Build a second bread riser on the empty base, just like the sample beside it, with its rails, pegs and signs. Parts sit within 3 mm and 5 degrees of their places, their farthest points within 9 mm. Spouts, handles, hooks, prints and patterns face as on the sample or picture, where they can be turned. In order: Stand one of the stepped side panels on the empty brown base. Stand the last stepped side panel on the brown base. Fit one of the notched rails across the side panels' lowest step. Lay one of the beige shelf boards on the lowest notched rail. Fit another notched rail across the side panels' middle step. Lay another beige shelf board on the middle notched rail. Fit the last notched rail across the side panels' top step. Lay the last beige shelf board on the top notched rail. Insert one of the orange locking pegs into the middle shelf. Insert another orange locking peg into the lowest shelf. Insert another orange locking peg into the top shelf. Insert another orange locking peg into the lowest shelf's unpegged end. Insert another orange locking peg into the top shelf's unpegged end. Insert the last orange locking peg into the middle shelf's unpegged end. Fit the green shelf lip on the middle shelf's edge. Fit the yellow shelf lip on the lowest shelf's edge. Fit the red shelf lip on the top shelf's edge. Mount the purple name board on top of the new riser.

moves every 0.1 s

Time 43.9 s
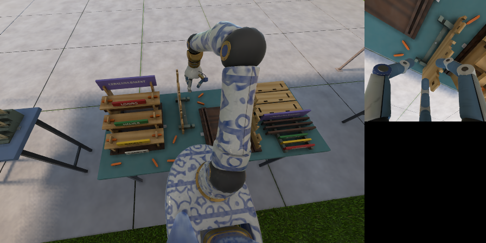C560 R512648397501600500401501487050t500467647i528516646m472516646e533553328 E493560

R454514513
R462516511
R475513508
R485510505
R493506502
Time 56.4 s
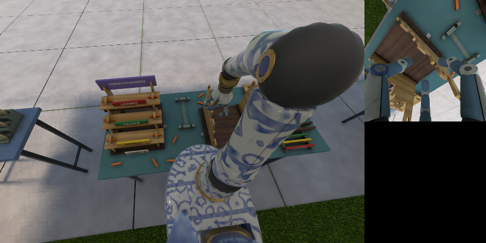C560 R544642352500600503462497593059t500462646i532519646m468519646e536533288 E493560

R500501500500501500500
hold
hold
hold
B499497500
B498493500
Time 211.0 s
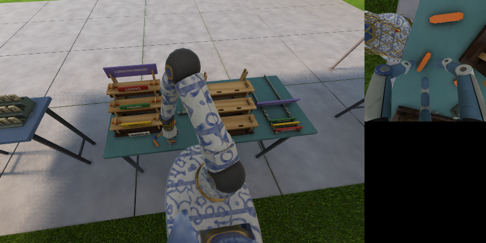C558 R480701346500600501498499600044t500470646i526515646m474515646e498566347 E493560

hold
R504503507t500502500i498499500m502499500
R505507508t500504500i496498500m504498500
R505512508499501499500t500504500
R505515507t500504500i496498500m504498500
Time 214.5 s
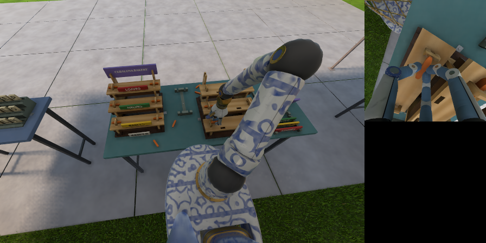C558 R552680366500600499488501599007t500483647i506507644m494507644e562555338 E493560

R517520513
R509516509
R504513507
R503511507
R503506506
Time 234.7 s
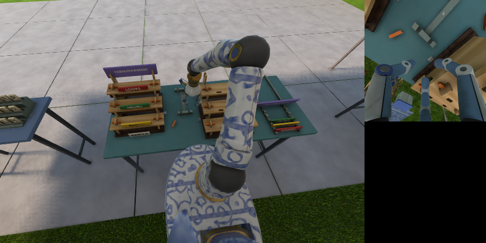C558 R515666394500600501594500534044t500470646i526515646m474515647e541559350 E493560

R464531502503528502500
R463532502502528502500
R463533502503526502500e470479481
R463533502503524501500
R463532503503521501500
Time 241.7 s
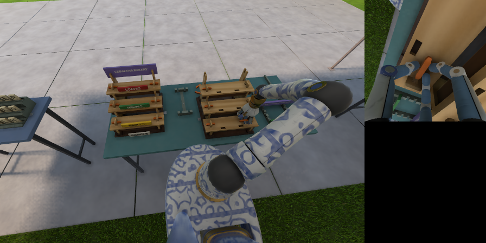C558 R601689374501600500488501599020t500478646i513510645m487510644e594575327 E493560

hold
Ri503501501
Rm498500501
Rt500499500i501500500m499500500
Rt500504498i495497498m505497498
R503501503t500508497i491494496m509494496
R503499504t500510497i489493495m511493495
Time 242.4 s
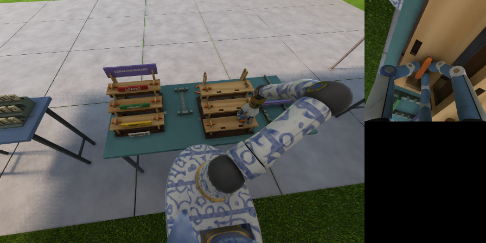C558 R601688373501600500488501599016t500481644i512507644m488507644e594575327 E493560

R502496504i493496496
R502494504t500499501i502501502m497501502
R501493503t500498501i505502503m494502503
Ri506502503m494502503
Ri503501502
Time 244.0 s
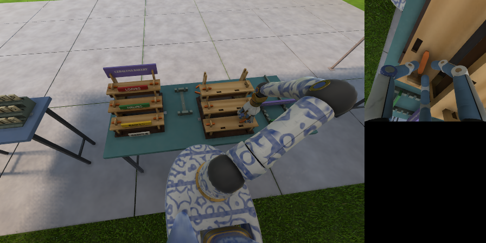C558 R601685374502600500486500599029t500477646i519511647m480511647e593573326 E493560

R502494503500489501500m494504500
R501493502500487501500
R502495502500489501500i502501500
R502497503500492501500
R502499504501495501500
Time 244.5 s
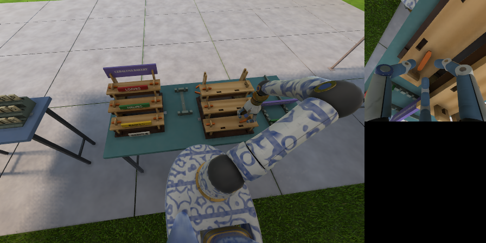C558 R600681373501600500467501594043t500470646i526515647m474515647e594571324 E493560

hold
R503501503
hold
Rt500502500i497498500m503498500
R503506503t500505500i495497500m505497500e503477462
R503512503e505480464
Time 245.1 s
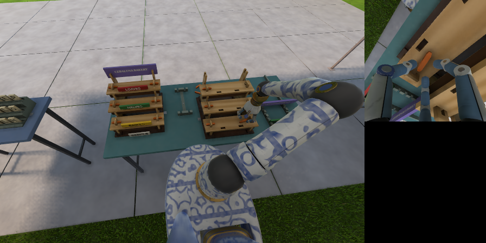C558 R600683373501600500466500594036t500473646i523513647m477513647e594572323 E493560

R503515504t500505500i495497500m505497500e504481466
R503515504500500500500t500505500i495497500m505497500e504481467
R503512504t500505500i495497500m505497500
R503509504t500505500i495497500m505497500
Rt500505500i495497500m505497500
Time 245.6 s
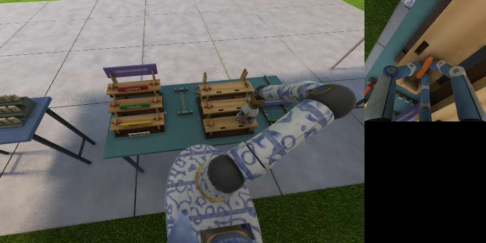C558 R600689373501600500466501594022t500480646i516509647m484510647e596576325 E493560

Rt500505500i495497500m505497500
Rt500501500i495497500m505497500
Rt500499499i500500499m506497499
Rt500499499m506496499
Rt500502499i498499499m502498499
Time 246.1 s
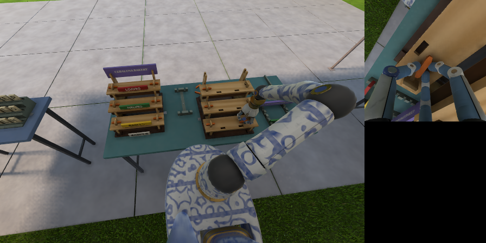C558 R600689373501600500466500594015t500481647i513508646m491506647e596576325 E493560

Rt500507498i493495497m504497497
Rt500511496i488493495m508494495
R503502504500501501500t500512495i488492494m510492493
R504501505500504501500i493493495m507492494
R505500506500508500500t500510496i496493497m506492495
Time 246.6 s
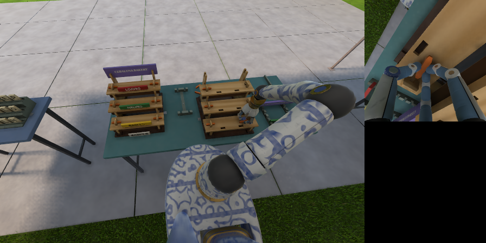C558 R600689373501600500470501595007t500483646i506506645m494506645e596576326 E493560

R506500507500512500500
R507500507501514501500i496493497m505492496
R506501506501512501500i492494494m509493494
R505502505500507500500
R504503505
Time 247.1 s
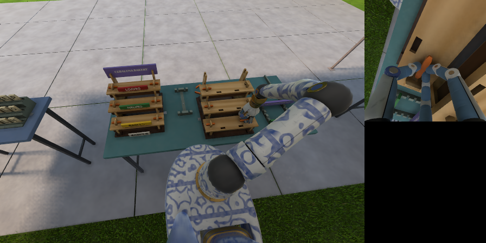C558 R602688374501600500488500599007t500482647i506506644m494506645e595576327 E493560

hold
hold
Rt500508497i495495497m506495496
Rt500503499i498498499m502498499
Rt500499500i501500500m499500500
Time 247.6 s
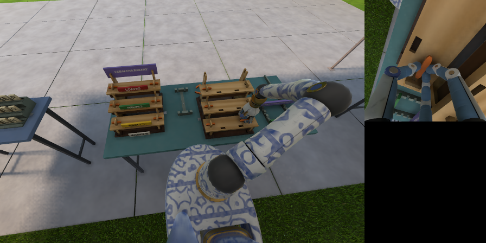C558 R602689374501600500488500599008t500482647i506506645m494506645e594576327 E493560

Rt500499500i501501500m499500500
Rt500498500i502501500m498501500
R503501504t500498500i502501500m498501500
R503499504t500494500i507503500m493503500
R503496504i509503501m491504501
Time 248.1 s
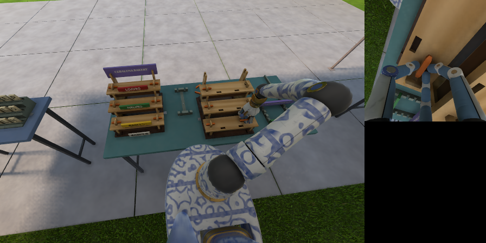C558 R602688374501600500488501599015t500478647i510508645m490508645e594576327 E493560

R502493503t500498500m492503501
R501493503t500502500i505502502m494502501
R502496504i503501501
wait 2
Ri501500500
R502502504t500504500i498498500m502498500
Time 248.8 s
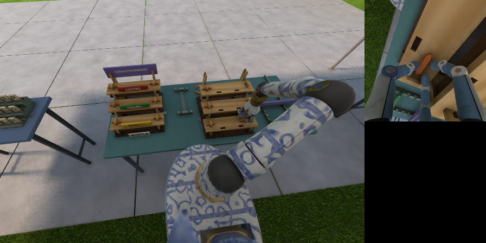C558 R601685374501600500488501599028t500478647i518511646m481511647e594574327 E493560

R499502503501496501500t500509500i493496500m507496500
R496501502501491501500t500504499i497498499m503498499
R489501500500483500500t500513494i484491492m516491492
R483501499500476500500t500505500i497498500m503498500e501470459
R482501499500474501500t500502501
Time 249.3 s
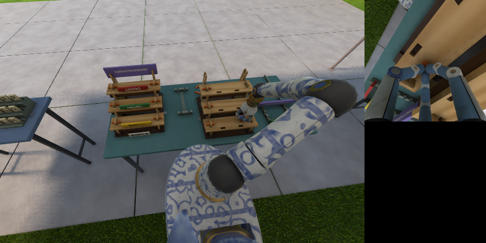C558 R597685373502600500469500595004t500489644i508505643m491505643e594573326 E493560

R484502499500476501500i502501504m498501504
R490504500500483501500t500508496i489494494m511494494
R495506502500490501500t500500501i499500500m501499500
R503508503i502501501
R508510504
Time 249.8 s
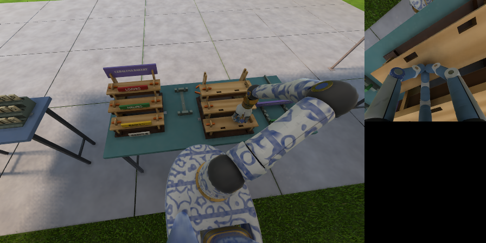C558 R590687371501600500440501580003t500490646i508505646m492505646e594573326 E493560

R511507505t500499500
R514503506
R516502506
R516501505
R517501505
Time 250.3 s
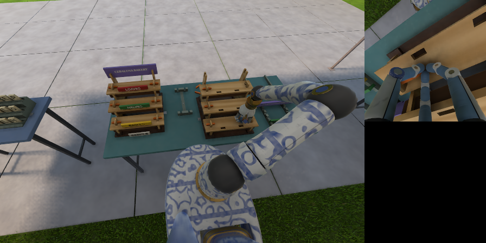C558 R596689372501600500440501580005t500489646i509505646m491505646e596576325 E493560

R518501506
R517501506
R514502505
R509501504
R505501504
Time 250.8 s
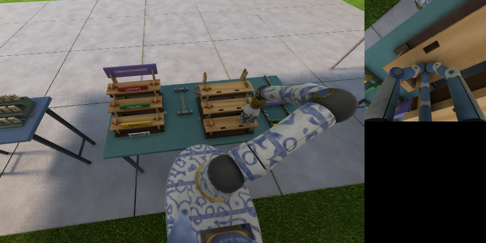C558 R602689372501600500440501580005t500489646i509505646m490505646e598578324 E493560

hold
hold
R500499502t500496500i503502500m497502500
R497497500t500491500i508505500m492505500e502468457
R498493500t500486500i512507500m488507500
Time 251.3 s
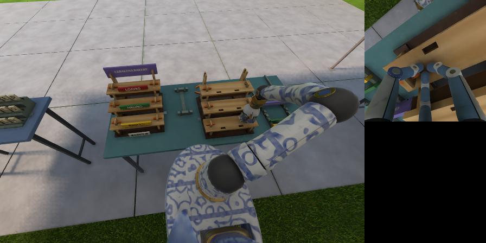C558 R601688372501600500440501580013t500485646i512507646m488507646e598577323 E493560

R501487501t500485500i514508500m486508500
R499477498
R495466493500499501500
R487459490501497501500
R478456491501496501500
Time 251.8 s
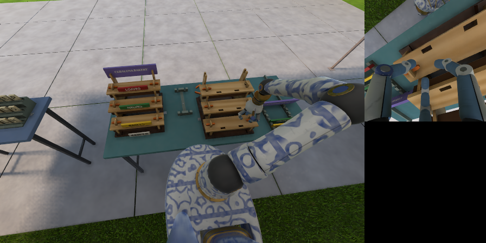C558 R597672368501600501439500579043t500470646i526515646m474515646e593565316 E493560

R470456491500494502500
R462456495500491502500e462446437
R457459501500489501500e458450441
R455467505499488501500e455456448
R459479511499488502500e459465456
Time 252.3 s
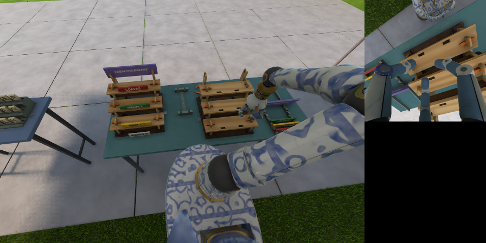C558 R587650356501600501437500578044t500470646i526515646m474515646e582548301 E493560

R462489518
R465497522499487502500
hold
R468503527499488501500
hold
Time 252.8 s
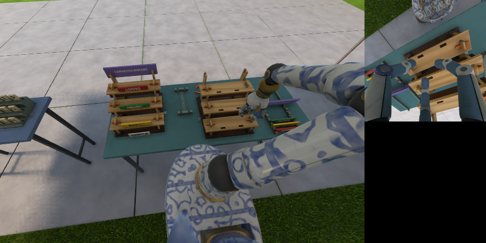C558 R585646354500600500437500577044t500470646i526515646m474515646e579545298 E493560

R468504526
hold
hold
R467504525
R467505525
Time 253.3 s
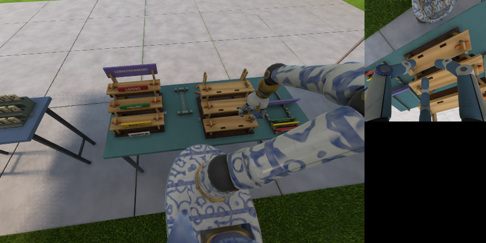C558 R585646354500600500437500578044t500470646i526515646m474515646e579545298 E493560

hold
R468504526
hold
hold
B502499500
B510495500
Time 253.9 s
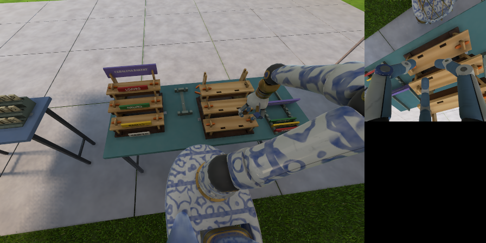C558 R585645354500600500437500578044t500470646i526515646m474515646e579545298 E493560

B522488500
B532483500
B540479500
B543477500
B542477500
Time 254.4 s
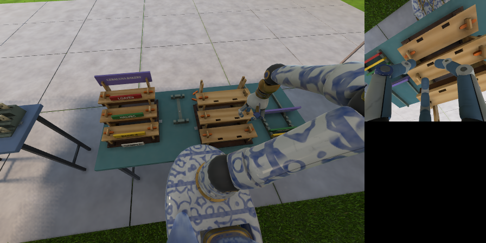C558 R585647352500600499437501577044t500470646i526515646m474515646e578546293 E493560

B540480500
R475498506502490501500 B541484498
R496493486504498501500 B530488495
R524494469503507501500
R529499473501510500500e494495475
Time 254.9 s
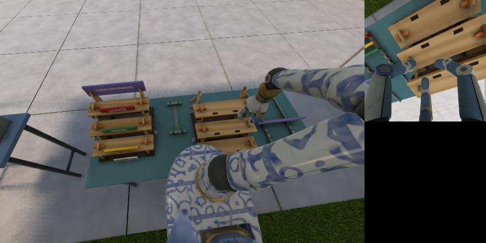C560 R583647341499600500433499574044t500470646i526515646m474515646e574542275 E493560

R518502484500508499500e495496483
Re493495492
R502502499
R499501500499500500500
hold
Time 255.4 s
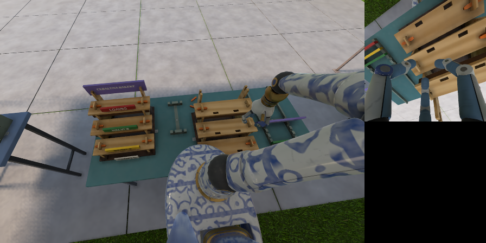C560 R586647337500600500437500577044t500470646i526515646m474515646e574542271 E493560

hold
hold
R497502506
R493503512
R488504523
R484505534500499500500
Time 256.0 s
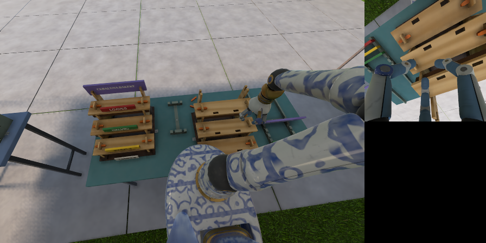C560 R584648341500600500437500577044t500470646i526515646m474515646e576543276 E493560

R480506543
R478506547
R476507547501499500500e506514536
R476507548e504516537
R476508548501499500500e500516538
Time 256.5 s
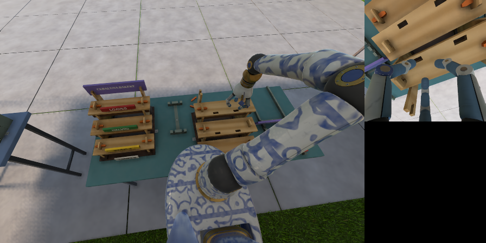C560 R571650367500600499435500576044t500470646i526515646m474515646e581551297 E493560

R476509547501498500500e496517539
R476512547e494520539
R477516546501498499500e491522539
R477522543
R477527540501499500500
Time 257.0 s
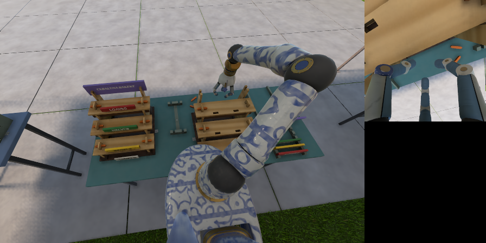C560 R558658392500600499433501574044t500470646i526515646m474515646e578565321 E493560

R477531537501498500500
R477535534
R477537532502499500500
R476538531502498500500
R474538528e479533525
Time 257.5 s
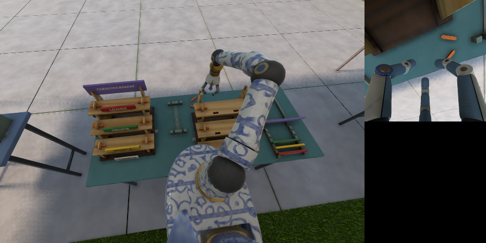C560 R545676411500600499430501572044t500470646i526515646m474515646e567584340 E493560

R472539526501499500500
R469539523501499500500
R467538519
R469535515502499500500
R473531512
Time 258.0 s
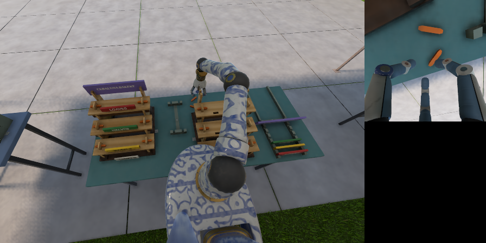C560 R528696422501600499429501570044t500470646i526515646m474515646e552605351 E493560

R481522509501499500500
R489514505
R495507502
hold
hold
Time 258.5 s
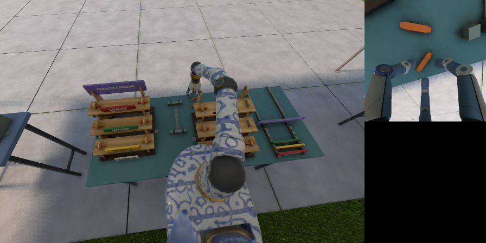C560 R522702425501600500428500570044t500470646i526515646m474515646e545612353 E493560

hold
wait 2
R501500501
hold
R500500500
hold
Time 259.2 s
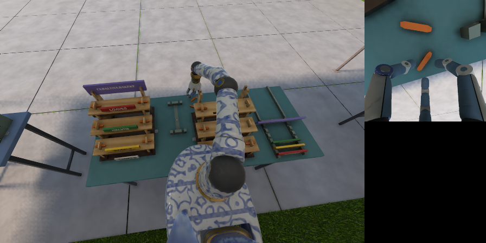C560 R522702425501600500428500570044t500470646i526515646m474515646e545611353 E493560

hold
R500507500500502500500t500502500i499499500m502499500
R500512500500504500500t500504500i497498500m503498500
R499515500t500504500m503498500
R499515500t500504500i497498500m503498500
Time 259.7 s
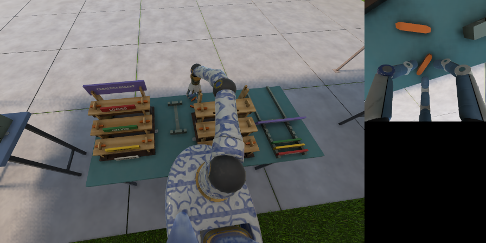C560 R522706425501600500431500572038t500474646i524514646m476513646e545614353 E493560

R500512500t500504500i497498500m503498500
R500509500t500504500i497498500m503498500
R500506500t500504500i497498500m504498500
Rt500504500i497498500
Rt500504500i497498500m503498500
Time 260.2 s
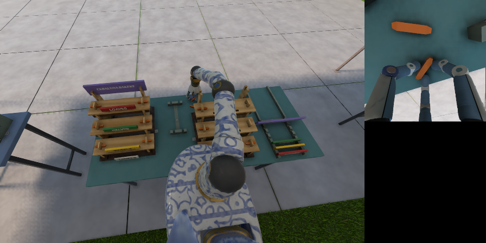C560 R522709424501600500431500572027t500480646i520511646m481511646e544616353 E493560

Rt500504500i497498500m503498500
Rt500504500i496498500m503498500
Rt500504500m504498500
Rt500499500i496498500
Ri496498500m499501500
